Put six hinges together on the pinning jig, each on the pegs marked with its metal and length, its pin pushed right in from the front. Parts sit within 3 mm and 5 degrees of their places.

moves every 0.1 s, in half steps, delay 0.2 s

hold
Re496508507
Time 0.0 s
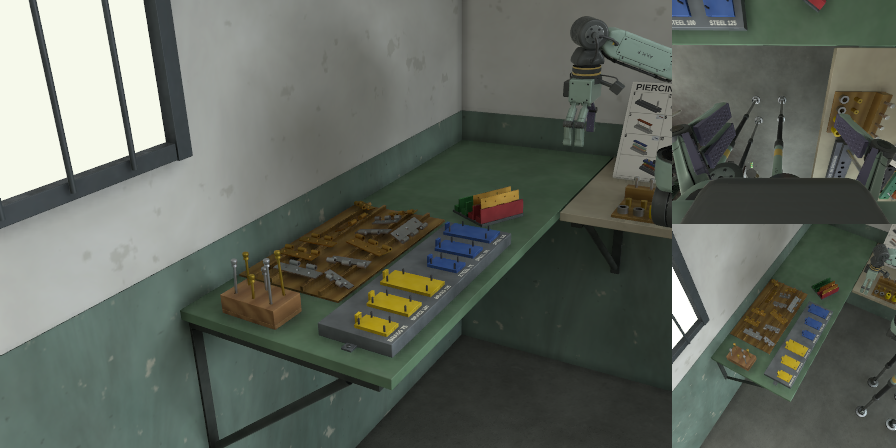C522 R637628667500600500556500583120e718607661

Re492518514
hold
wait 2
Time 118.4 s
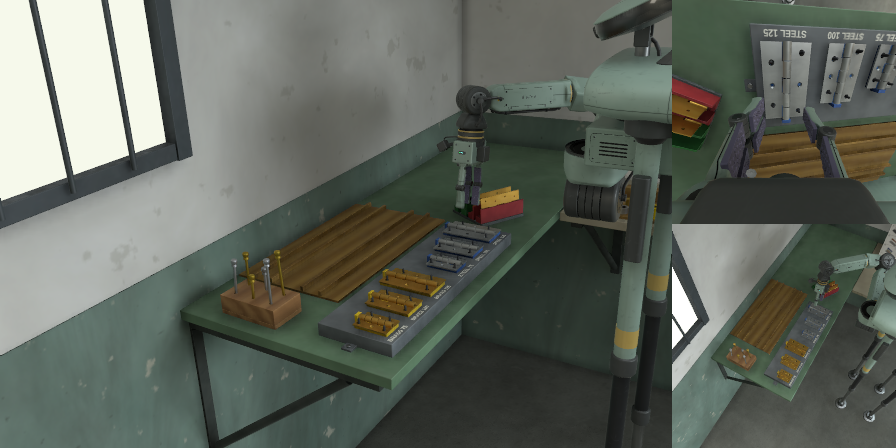C522 R569664673490598485444482419050e665612693

R461488473487494519500e498498499
R453482467485492525500e501496498
R444476461484492531500e502500499
R433466458480492538500e502500499
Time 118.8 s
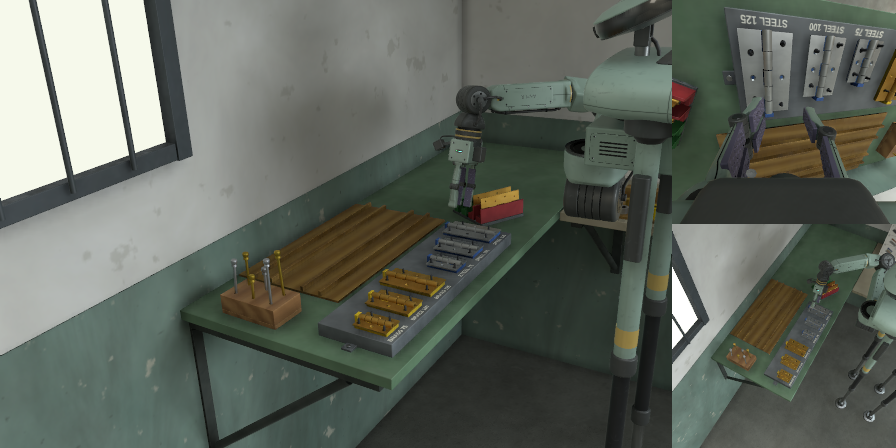C522 R562662668478595477451468419050e665612693

R425454456479494542500e502502501
R418440458477494550500e502500499
R417428462478498554500e504504499
R413414469479502558500e506504500
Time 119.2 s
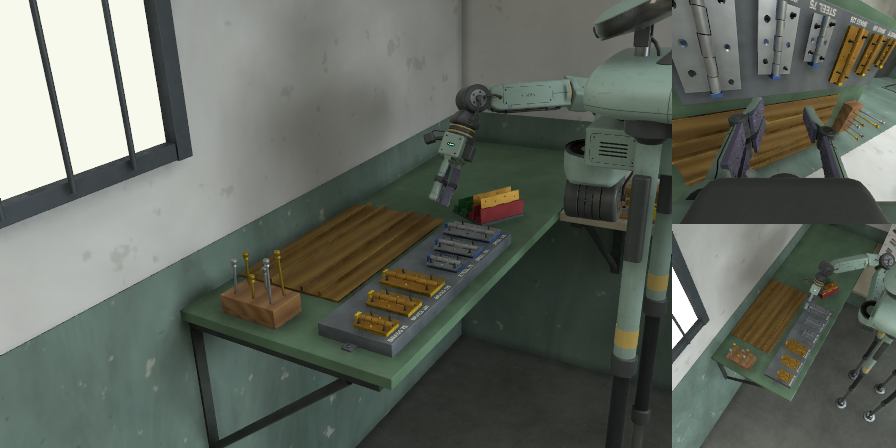C522 R549655660458584464464449422050e665612693

R414402480478506560500e504504499
R419392495479512563500e507502498
R423382511481518563500e504502499
R431376527483524564500e506502500
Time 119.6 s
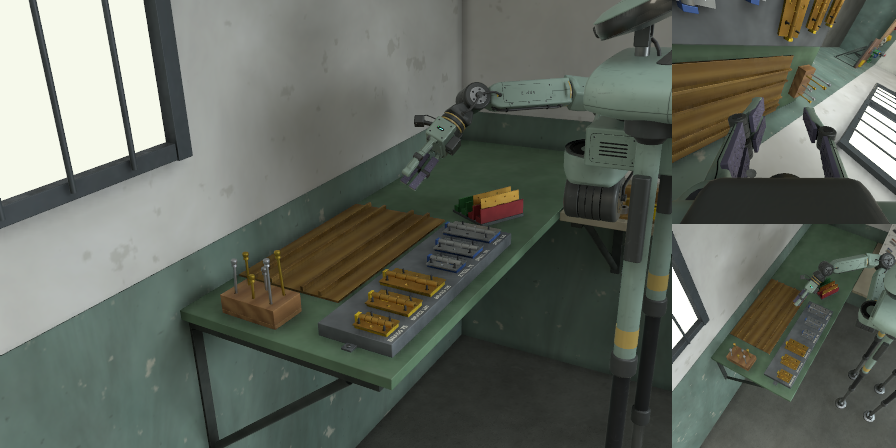C522 R532637655430555455488429431050e665611693

R440376546484530562500e502504501
R454382566485536558500e504504499
R466388582488542555500
R482402594490546547500
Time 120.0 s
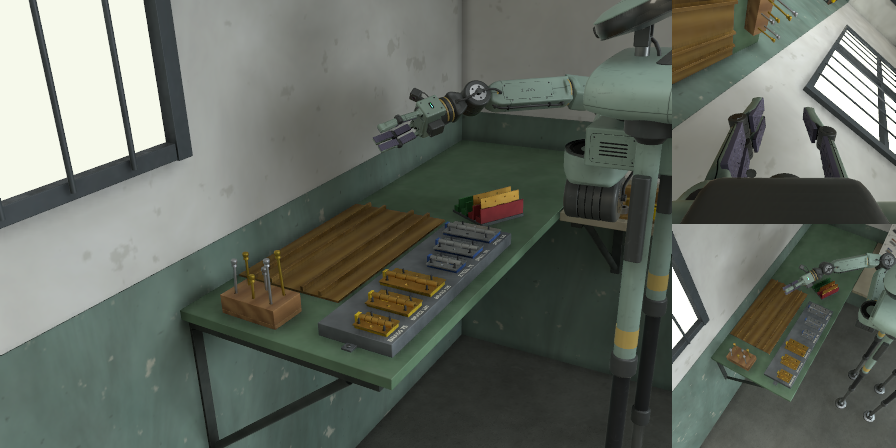C522 R518613661407515466509421439050e665611693

R494412604491548543500e502502501
R506426611490552537500e501506502
R516442612490554530500e499506504
R526456608492552523500e500500500
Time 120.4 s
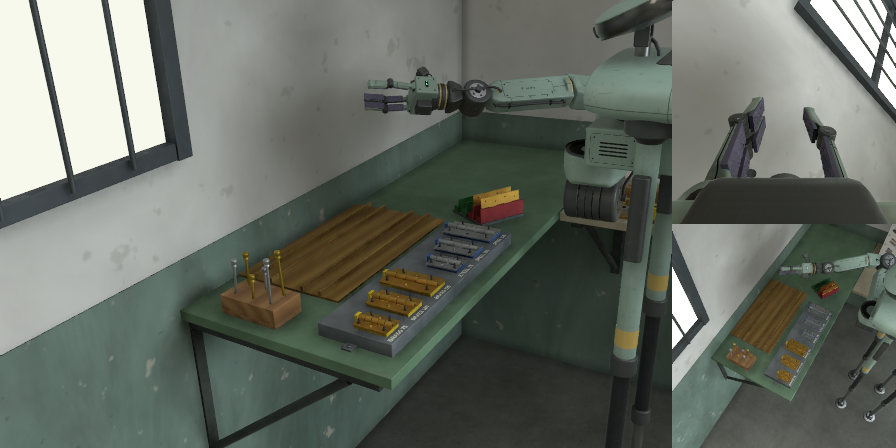C522 R515593680401483496516421440050e665610692

R531468601493550519500e500500500
R535482594493546513500e498500499
R538490584494544509500e498498499
R536496569494538507500e500496500
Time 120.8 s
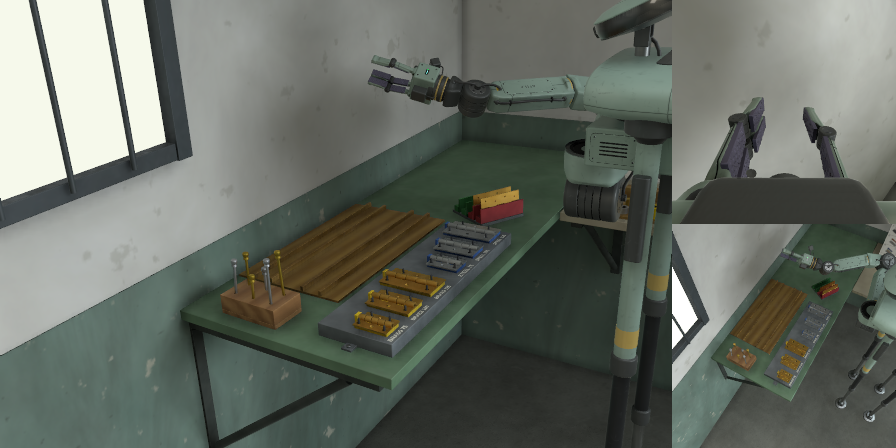C522 R521585702410470531507420441050e666611692

R534500559495532505500e498498499
R528502544496526501500e498498499
R522502533496520501500
R513502520498512501500
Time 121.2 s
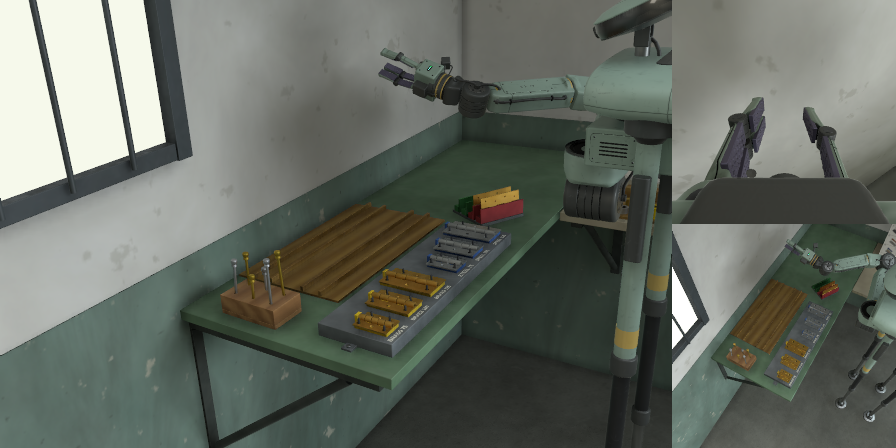C522 R528584716422468555494417444050e666611692

R506502510500506500500
hold
hold
hold
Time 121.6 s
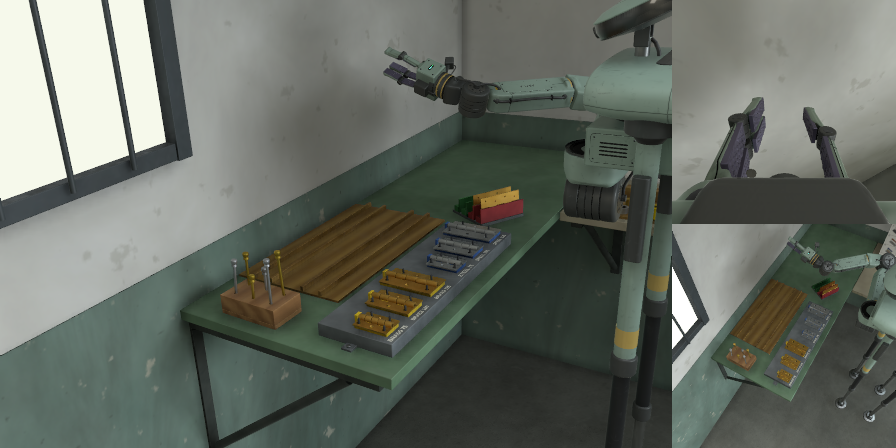C522 R530585719426469559491417445050e666611692

B499501500
B496505500
B492510500
B488515500
B485520500
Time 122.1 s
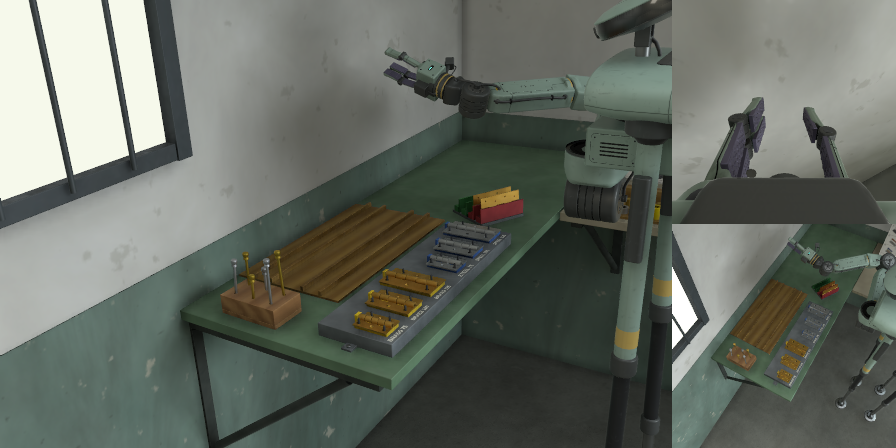C522 R530585718426469559491417445050e666610691

B481524500
B477529500
B474532500
B472536500
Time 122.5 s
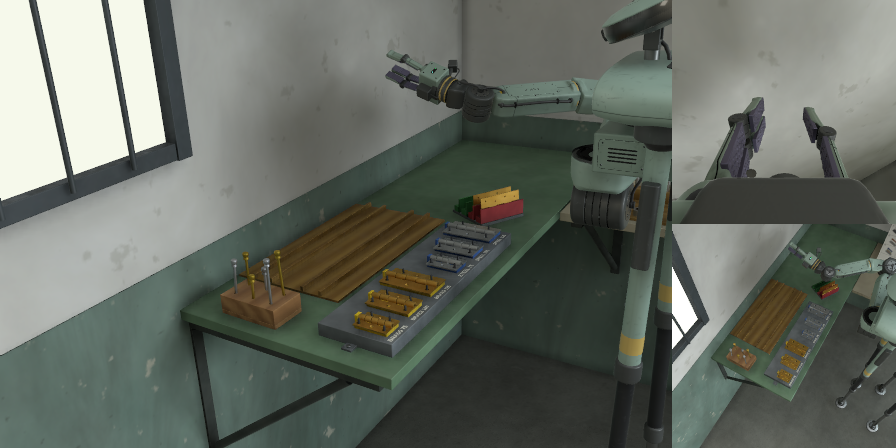C522 R531585705426469559491417445050e667610678

B470539499
B467542499
B465544500
B464545500
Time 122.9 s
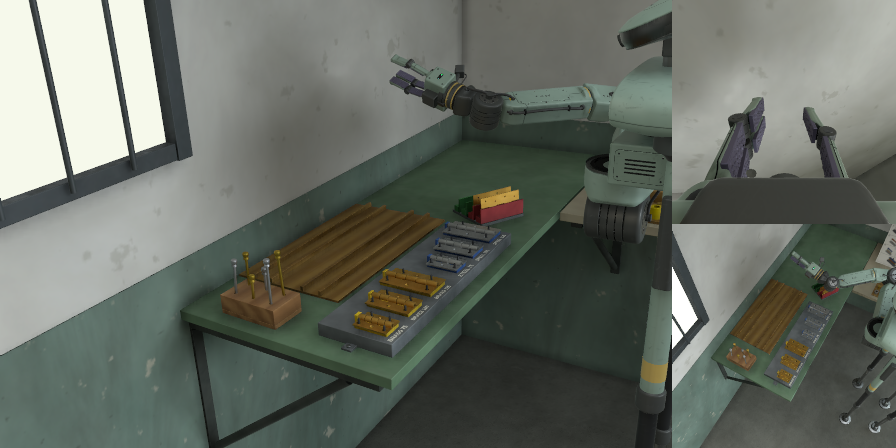C522 R532585688426469559491417445050e667610664

B464546500
B465546500
B464546500
B465544500
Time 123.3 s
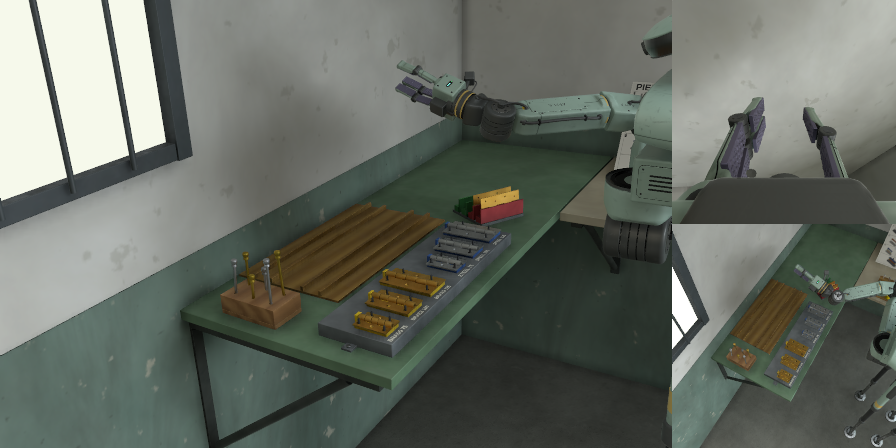C522 R534585664426469559491417445050e669610640

B465544500
B466543500
B469540499
B471537499
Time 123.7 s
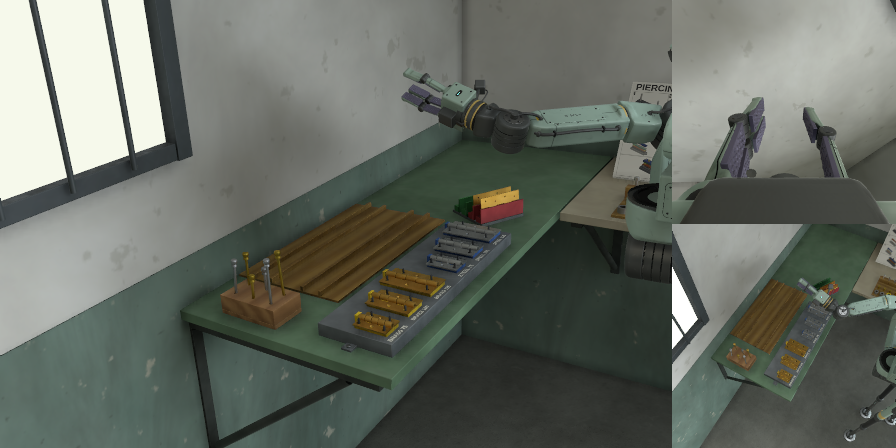C522 R536585641426468559491417445050e671610617

B474533500
B477529500
B480525500
B484520500
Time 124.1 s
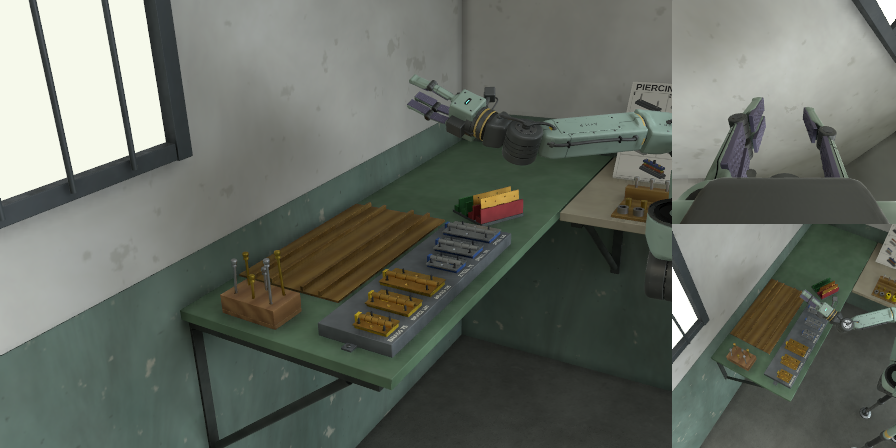C522 R537585623426469559491417445050e672610598

B488515500
B492510500
B496506500
hold
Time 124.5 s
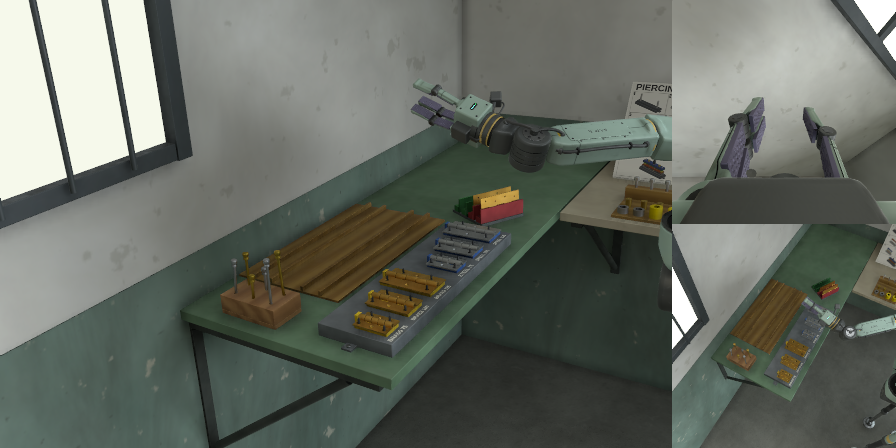C522 R538585613426469560491417445050e673610586

hold
hold
hold
hold
